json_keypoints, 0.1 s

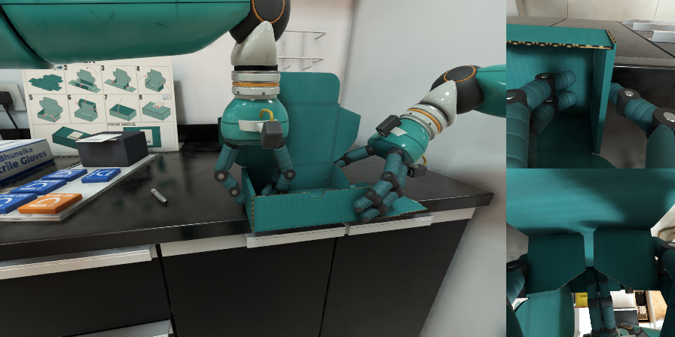R 509 -179 27, -7 73 -68, -100 -9 0, 107, tips 0 -63 145, 12 61 148, -12 61 147. L 487 -24 32, 9 0 -100, -12 99 -1, 28, tips 0 23 146, 12 -23 146, -12 -22 147. Base. Head -3 20. Camera 201 -6 180, 94 -5 -34, -6 -100 0
{"right": {"points": [516.5, -267.0, 108.1, 571.8, -173.5, 26.7, 445.3, -185.1, 26.6], "thumb": [0.0, -62.8, 145.2], "index": [11.5, 61.2, 147.6], "middle": [-11.5, 61.3, 146.6]}, "left": {"points": [475.7, -24.4, 151.5, 484.0, -0.2, 31.8, 489.6, -47.8, 32.2], "thumb": [0.0, 22.9, 145.6], "index": [11.5, -22.6, 146.4], "middle": [-11.5, -21.7, 146.7]}, "base": [0.0, 0.0, 0.000], "head": [-0.058, 0.351]}

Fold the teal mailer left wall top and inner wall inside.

{"right": {"points": [516.8, -266.9, 107.7, 564.2, -174.0, 26.1, 452.7, -184.5, 26.3], "thumb": [0.0, -34.6, 146.3], "index": [11.5, 35.0, 148.9], "middle": [-11.5, 41.1, 147.9]}, "left": {"points": [475.9, -20.8, 151.4, 484.5, -0.3, 31.6, 489.3, -42.0, 32.2], "thumb": [0.0, 17.6, 144.4], "index": [11.5, -18.9, 145.8], "middle": [-11.5, -18.1, 146.1]}}
